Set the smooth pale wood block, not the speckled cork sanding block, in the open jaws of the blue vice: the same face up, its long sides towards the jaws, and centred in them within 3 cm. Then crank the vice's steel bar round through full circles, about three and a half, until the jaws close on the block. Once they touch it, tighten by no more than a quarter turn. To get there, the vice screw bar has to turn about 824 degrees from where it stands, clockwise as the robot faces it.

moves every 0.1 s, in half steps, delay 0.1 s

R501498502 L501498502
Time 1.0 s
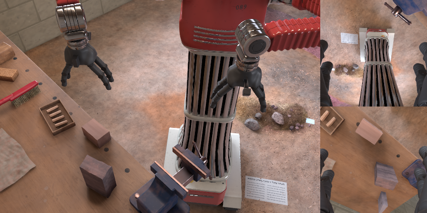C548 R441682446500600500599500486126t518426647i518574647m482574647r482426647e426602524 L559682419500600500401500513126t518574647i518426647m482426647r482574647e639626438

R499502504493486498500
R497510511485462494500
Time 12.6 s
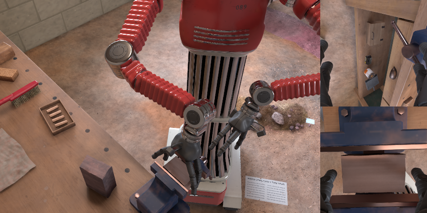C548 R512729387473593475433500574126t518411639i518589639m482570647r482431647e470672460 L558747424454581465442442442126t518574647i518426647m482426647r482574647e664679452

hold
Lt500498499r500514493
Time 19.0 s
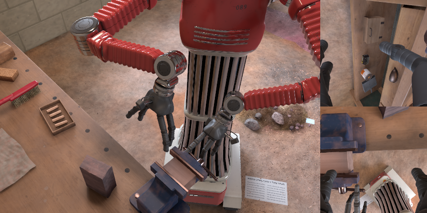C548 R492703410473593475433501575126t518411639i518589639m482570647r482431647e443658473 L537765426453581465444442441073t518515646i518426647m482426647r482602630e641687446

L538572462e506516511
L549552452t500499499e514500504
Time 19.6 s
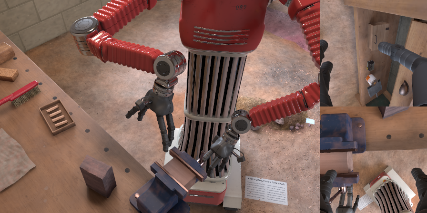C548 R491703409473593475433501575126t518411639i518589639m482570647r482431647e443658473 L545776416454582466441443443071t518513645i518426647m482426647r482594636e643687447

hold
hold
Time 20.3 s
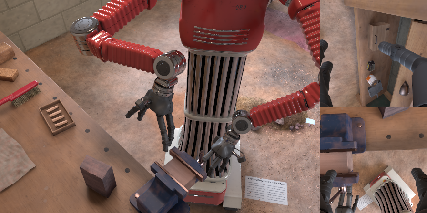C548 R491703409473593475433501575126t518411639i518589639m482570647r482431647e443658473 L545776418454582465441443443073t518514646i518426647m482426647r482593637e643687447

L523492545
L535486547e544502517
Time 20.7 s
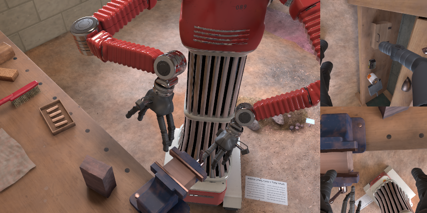C548 R492703409473593475433501575126t518411639i518589639m482570647r482431647e443657473 L551773426454582465442443442073t518514646i518426647m482426647r482592638e651688450

L525444519
L522436514e532464496
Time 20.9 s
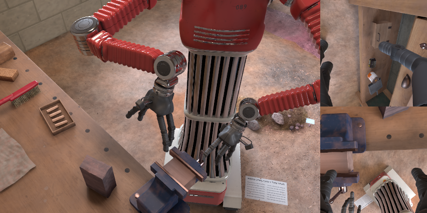C548 R492703409473593475433501575126t518411639i518589639m482570647r482431647e443657474 L554768428454582465442443442073t518514646i518426647m482426647r482592638e655685451

L516438511e527462493
L511456507
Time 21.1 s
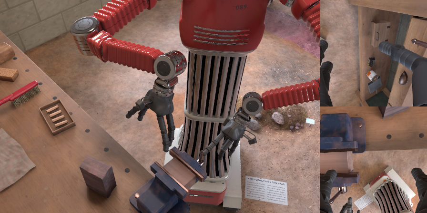C548 R492703409473593475433501575126t518411639i518589639m482570647r482431647e443658473 L556762429454582465442443442073t518514646i518426647m482426647r482592638e658681450

L505476503
hold
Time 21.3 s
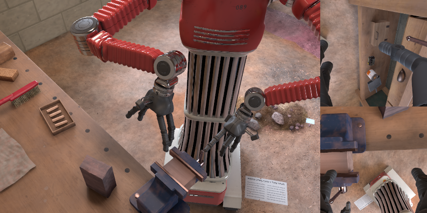C548 R492703409473593475433501575126t518411639i518589639m482570647r482431647e443658473 L556759429454582465442443442073t518514646i518426647m482426647r482592638e659680450

hold
hold
hold
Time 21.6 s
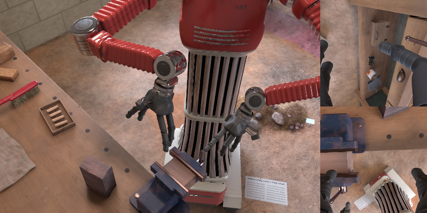C548 R492703409473593475433501575126t518411639i518589639m482570647r482431647e443658473 L556759429454582465442443442073t518514646i518426647m482426647r482592638e659680450

hold
L499498503
hold
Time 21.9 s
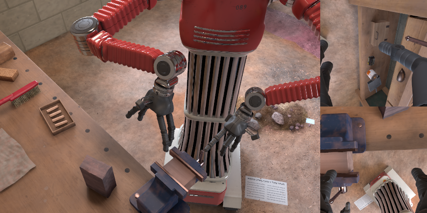C548 R492703409473593475433501575126t518411639i518589639m482570647r482431647e443658473 L556759429454582465442443442073t518514646i518426647m482426647r482592638e659680450

hold
hold
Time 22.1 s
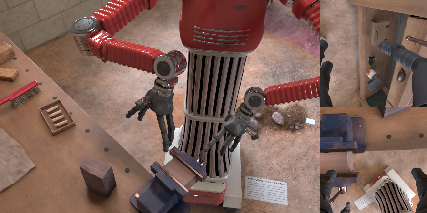C548 R492703409473593475433501575126t518411639i518589639m482570647r482431647e443658473 L556759429454582465442443442073t518514646i518426647m482426647r482592638e659680450

hold
hold
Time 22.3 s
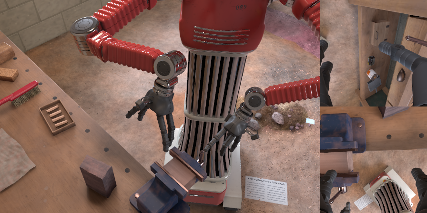C548 R492703409473593475433501575126t518411639i518589639m482570647r482431647e443658473 L556759429454582465442443442073t518514646i518426647m482426647r482592638e659680450

hold
hold
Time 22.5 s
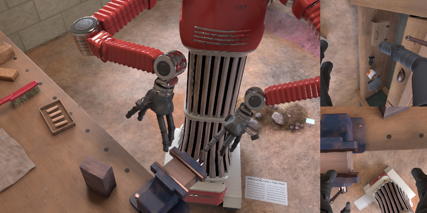C548 R492703409473593475433501575126t518411639i518589639m482570647r482431647e443658473 L556759429454582465442443442073t518514646i518426647m482426647r482592638e659680450

hold
hold
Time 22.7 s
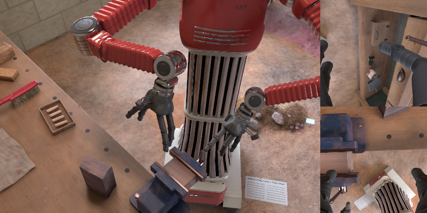C548 R492703409473593475433501575126t518411639i518589639m482570647r482431647e443658473 L556759429454582465442443442073t518514646i518426647m482426647r482592638e659680450

done
